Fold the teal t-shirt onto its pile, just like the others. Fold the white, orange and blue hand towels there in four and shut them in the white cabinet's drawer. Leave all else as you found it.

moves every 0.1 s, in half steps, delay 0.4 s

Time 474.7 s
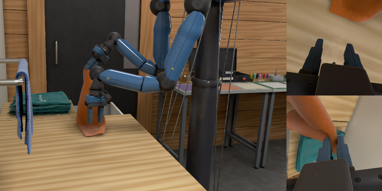C513 R422573702439573471456438435013e525573716 L444625626497600500586502552042e524567618

L490548519
L496536513
L499518507
hold
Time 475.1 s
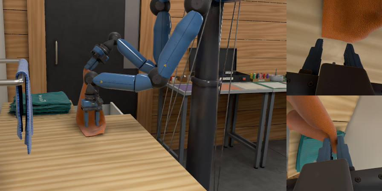C513 R422573702439573471456438435013e525573716 L439633635500600500592500540042e517564621

hold
L501500499
hold
hold
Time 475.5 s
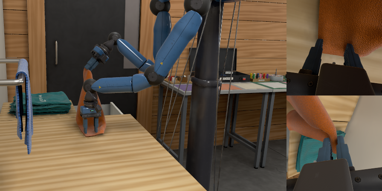C513 R422573702439573471456438435013e525573716 L438641638500600500592500540042e514563623

L501504499
L504508499
L506508500
L506506500
hold
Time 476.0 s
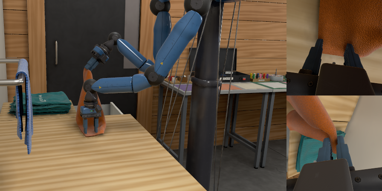C513 R422573702439573471456438435013e525573716 L438641638500600500592500540042e514563623

hold
hold
hold
L500504500
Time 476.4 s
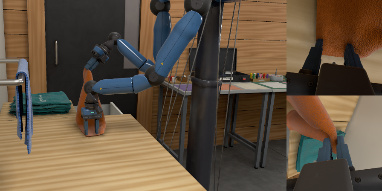C513 R422573702439573471456438435013e525573716 L439643638500600500592500540042e515563623

L500506500
L500506500
L500508500
L500508500
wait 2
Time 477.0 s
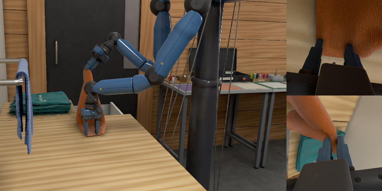C513 R422573702439573471456438435013e525573716 L439644638500600500592500540042e514563623

hold
hold
hold
hold
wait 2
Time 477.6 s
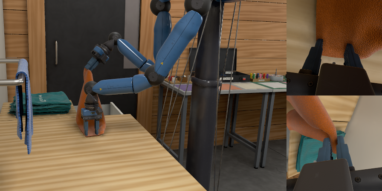C513 R422573702439573471456438435013e525573716 L439644638500600500592500540042e514563623

L500508500501500501493
hold
L501508499500500500492
hold
L503508500500500497493
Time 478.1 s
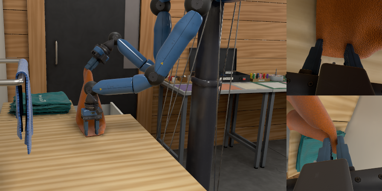C513 R422573702439573471456438435013e525573716 L439644638500600500592500540042e514563623

hold
L501508499500500500493
hold
L504508499500500500493
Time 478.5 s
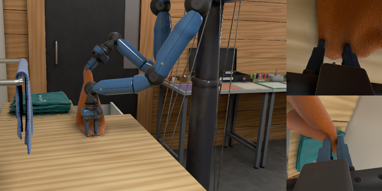C513 R422573702439573471456438435013e525573716 L439644638499600500592500540029e514563623

hold
L504510499500500500492
L504510499499500499492
hold
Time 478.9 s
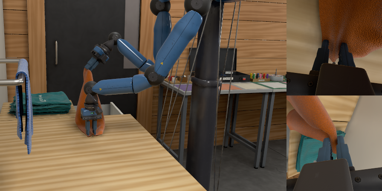C513 R422573702439573471456438435013e525573716 L438644638499600500592500540016e514563623

hold
L504508499501500499500
hold
L504510499
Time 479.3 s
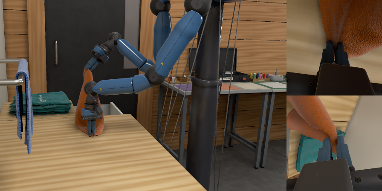C513 R422573702439573471456438435013e525573716 L438644638499600500592501540007e514563623

hold
hold
hold
hold
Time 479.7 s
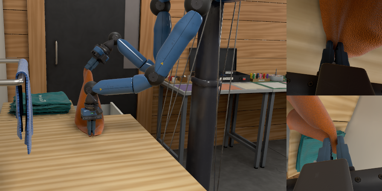C513 R422573702439573471456438435013e525573716 L438644638499600501592500540007e514563623

L504508499
hold
L504510499
hold
hold
hold
hold
L504508499
hold
hold
L504510499
hold
hold
hold
hold
L504508499
hold
L504510499
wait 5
L504508499
hold
L504510499
hold
hold
hold
hold
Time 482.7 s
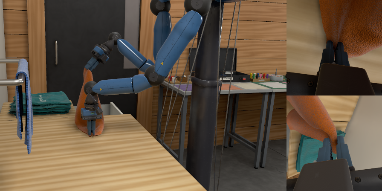C513 R422573702439573471456438435013e525573716 L438644638499600501592500540007e514563623

hold
hold
L504508499
hold
L504510499
hold
hold
hold
hold
hold
hold
L504508499
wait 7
L500500500500500500500
hold
hold
hold
hold
L500500500
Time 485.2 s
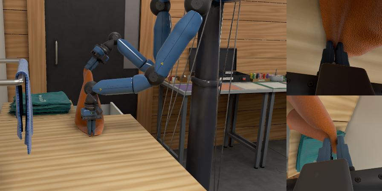C513 R422573702439573471456438435013e525573716 L438643638499600501592500540007e514563623

hold
L500500500
hold
L500500500500500500506
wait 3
L500500500500500500494
L500500500500500500494
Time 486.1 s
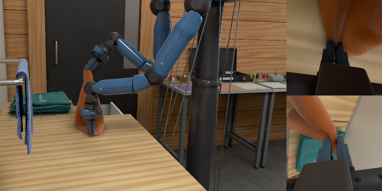C513 R422573702439573471456438435013e525573716 L438643638499600501592500540007e514563623

L500500500500500500494
hold
L500500500500500500495
hold
hold
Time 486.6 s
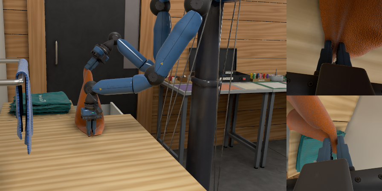C513 R422573702439573471456438435013e525573716 L438643638499600501592500540013e514563623

hold
L500500500500500500490
hold
hold
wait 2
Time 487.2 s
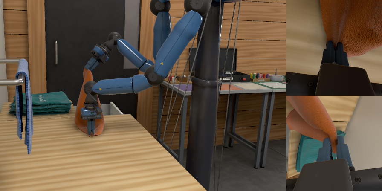C513 R422573702439573471456438435013e525573716 L438643638499600501592500540004e514563623

hold
R499500499 L504496493499498501500
R496500496499502499500 L507488484
R494500494497502497500 L505474477500496503500
R493502493 L502460475499494504500
R491502492497502497500 L502450469497492506500
R491502492496502496500 L504444465497492506500
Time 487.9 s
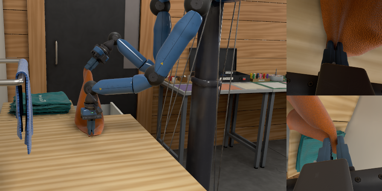C513 R422573701439574471456438436013e524573716 L439643637499600500591501541004e516564622

R490502490496502496500 L504442462497492506500
R491504489496502496500 L502442460497492506500
R491506486496502496500 L502444460497492509500
R490508482497502494500 L502448458497492511500
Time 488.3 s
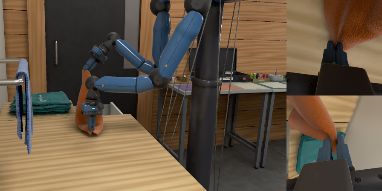C513 R420573700440574470454437438013e522573716 L440633631495600499589505545004e522566619

R490508476497502494500 L501450453497490511500
R491510472496504493500 L501450450497490511500
R490510473496504493500 L499452449499490513500
R490512473497502492500 L498452451497490514500
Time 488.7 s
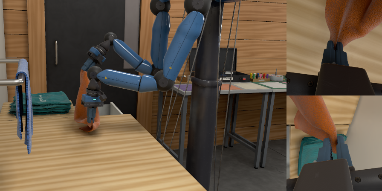C513 R418575697442575468450437440013e518573716 L440620622489599497586511550004e527568617

R491512472497504492500 L501452450497490514500
R491512472496504493500 L501452450499490513500
R490510473496502493500 L499452449499492513500
R490510473496502493500 L499450449497492514500
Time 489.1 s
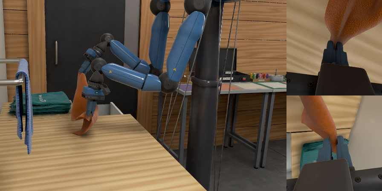C513 R416577692445577468446438443013e516573716 L440611612481598495581518555004e529569615

R490510470497504494500 L499450449497490514500
R491512472498504493500 L501452450497490514500
R491510475497502492500 L499456455499490513500
R491508480497502494500 L499462460499492510500
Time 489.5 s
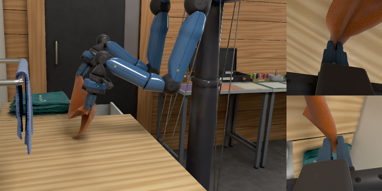C513 R413580685450580467440440446013e510573715 L440598600471595492574528561004e532570612

R496508485499502496500 L500470469497494509500
R497504489497502497500 L501478479499496507500
R497500494 L501488490
hold
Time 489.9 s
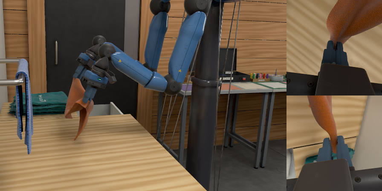C513 R411582679454582466436443449013e507572713 L440588589462592489567536566004e532570610

hold
hold
hold
hold
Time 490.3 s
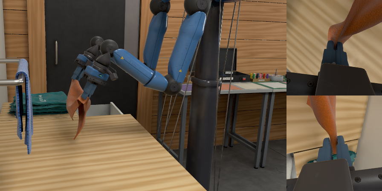C513 R410583677455582466434443450013e506572713 L440584585459590488564538567004e532570609

hold
hold
hold
hold
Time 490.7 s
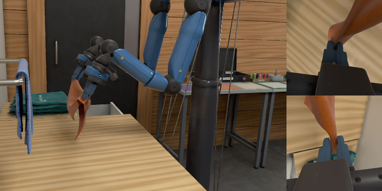C513 R410583677455582466434443450013e506572713 L440584585459590487564538567004e532570609

hold
hold
hold
hold
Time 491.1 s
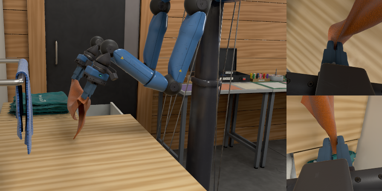C513 R410583677455582466434443450013e506572713 L440584585459590488564538567004e532570609

R499512501503500497500 L497508497500498500500
R499526501506500494500 L496518496
R501534504508500491500 L499526499500498497500
R510536507507500490500 L507530501501498496500
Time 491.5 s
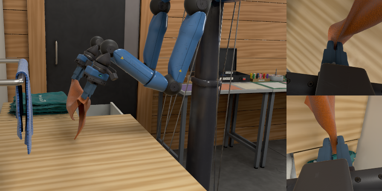C513 R410583677455582466434443450013e506572713 L440584585459590488564538567004e532570609

R528530511504500493500 L527526507
R546522516503500497500 L545518513500500500500
R558514517 L558512517500500500500
R565512519501500499500 L565512519500500497500
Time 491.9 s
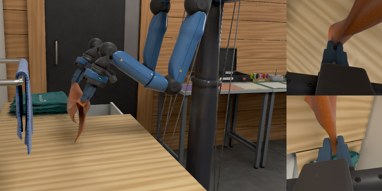C513 R410589677459586469432449448013e505572713 L440589585461591487564537568004e534570609

R563514519 L564514520
R560518519 L560518519
R555526518 L554526516
R551532516499500501500 L553532515500500503500
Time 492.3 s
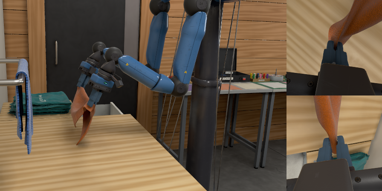C513 R420594681461587471430451447013e517573716 L450593588462592488564536568004e545572612

R551536516497500503500 L550536515499500504500
R551538516496500504500 L550538515499500504500
R550540515497500506500 L550540515499500504500
R548544513 L548542513499500504500
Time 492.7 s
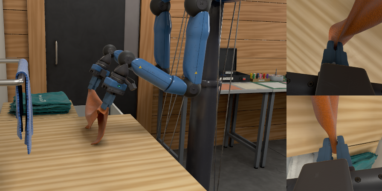C513 R433599685461588471430452447013e532572719 L463598592462592488564536568004e561573616

R544546512497500503500 L544546512499498504500
R538548512497500503500 L540550514499498504500
R538552512497500503500 L538550512499500504500
R537552511499500504500 L537550511499500504500
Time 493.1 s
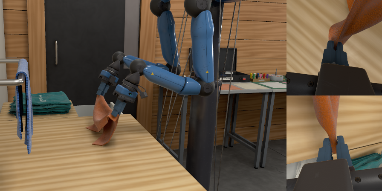C513 R443607688459586469432449448013e545569721 L473606595460591487564538567004e573571618

R534546511499500504500 L534546511499500504500
R530540509 L530540509499500504500
R523532508499500501500 L523532505
R514522505 L516524504
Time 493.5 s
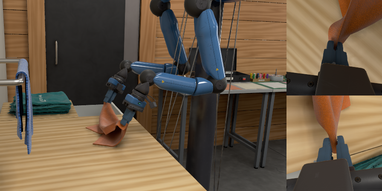C513 R454619691457584467433446449013e559564722 L483618598457589486562541567004e589567620

R509512503 L509512503
R503504500
hold
hold
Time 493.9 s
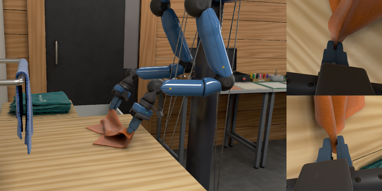C513 R460627693455583467434444450013e564562721 L489627600455588485561543567004e594564621

hold
R500498500500500500531
L500500500
R500500500
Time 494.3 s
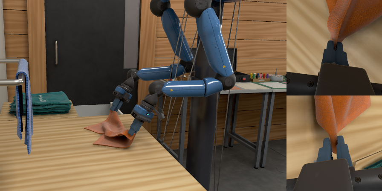C513 R460629693455583467434444450013e564561721 L490628600455588485561542567004e595564621

hold
hold
hold
hold
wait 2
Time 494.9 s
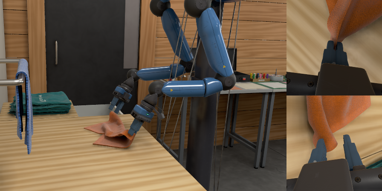C513 R460628693455583467434444450044e564561721 L490628600455588485561542567004e595564621

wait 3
R491498492504498496500
R483496483507496490500
R473492474512492484500
R466490467517490480500
R463490464518490478500
R463492464519490477500
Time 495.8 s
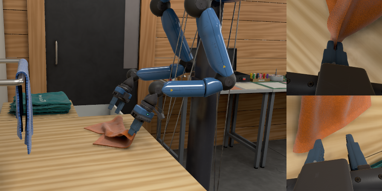C513 R460628692456584467434446448044e562562722 L490628600455588485561542567004e595564621

R463494464519488477500
R464496462518488478500
R465506461517490480500
R464518460515490484500
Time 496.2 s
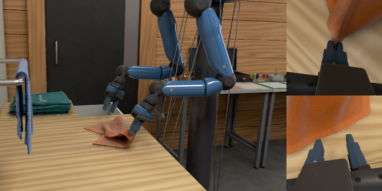C513 R453627685471592475431461439044e546569725 L490628600455588485561542567004e595564621

R463524455515490487500
R464530457515490487500
R470538462511492489500
R477542472507494493500
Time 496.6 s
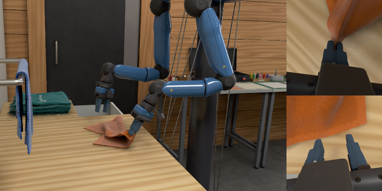C513 R445627677488598487432482429044e524573718 L490628600455588485561542567004e595564621

R487540485
R496534496501500499500
R500518500
hold
